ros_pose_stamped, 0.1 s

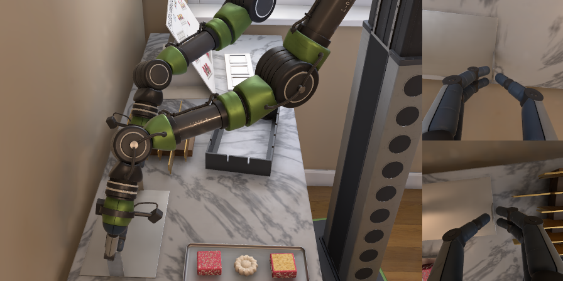R 602 170 935, 20 -4 -98, -18 -98 0, 10, tips 0 -13 144, 12 14 146, -12 14 146. L 650 440 936, 20 -4 -98, 17 98 0, 9, tips 0 13 144, 12 -13 145, -12 -13 145. Base. Camera 535 1150 1725, -10 -80 -59, -99 13 0
right_pose: {position: {x: 0.6021, y: 0.1696, z: 0.9347}, orientation: {x: 0.991, y: -0.089, z: 0.103, w: 0.010}}
right_gripper: {position: 0.0095}
right_thumb: {thumb_x: 0.0000, thumb_y: -0.0128, thumb_z: 0.1443}
right_index: {index_x: 0.0115, index_y: 0.0138, index_z: 0.1460}
right_middle: {middle_x: -0.0115, middle_y: 0.0138, middle_z: 0.1460}
left_pose: {position: {x: 0.6499, y: 0.4395, z: 0.9356}, orientation: {x: 0.086, y: 0.991, z: -0.009, w: 0.102}}
left_gripper: {position: 0.0088}
left_thumb: {thumb_x: 0.0000, thumb_y: 0.0130, thumb_z: 0.1440}
left_index: {index_x: 0.0115, index_y: -0.0129, index_z: 0.1455}
left_middle: {middle_x: -0.0115, middle_y: -0.0129, middle_z: 0.1455}
base: {forward: 0.0000, left: 0.0000, turn_left: 0.000}

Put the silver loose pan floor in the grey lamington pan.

right_pose: {position: {x: 0.6026, y: 0.1701, z: 0.9220}, orientation: {x: 0.990, y: -0.089, z: 0.105, w: 0.009}}
right_gripper: {position: 0.0035}
right_thumb: {thumb_x: 0.0000, thumb_y: -0.0109, thumb_z: 0.1453}
right_index: {index_x: 0.0115, index_y: 0.0101, index_z: 0.1469}
right_middle: {middle_x: -0.0115, middle_y: 0.0101, middle_z: 0.1469}
left_pose: {position: {x: 0.6501, y: 0.4398, z: 0.9227}, orientation: {x: 0.086, y: 0.991, z: -0.009, w: 0.103}}
left_gripper: {position: 0.0036}
left_thumb: {thumb_x: 0.0000, thumb_y: 0.0111, thumb_z: 0.1459}
left_index: {index_x: 0.0115, index_y: -0.0100, index_z: 0.1467}
left_middle: {middle_x: -0.0115, middle_y: -0.0101, middle_z: 0.1467}
base: {forward: 0.0001, left: 0.0001, turn_left: 0.000}
